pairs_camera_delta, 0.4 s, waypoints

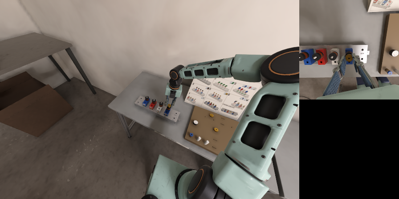R 149 37 745, 0 64 77, 97 19 -16, 24. Base. Head 24 50. Camera 694, 0 -64 -77

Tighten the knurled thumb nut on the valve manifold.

position x=+1 y=+0 z=+0 rotation rx=+0.0 ry=+24.7 rz=+29.7 grip=-11 | base forward=+0 left=+0 turn_left=+0.0
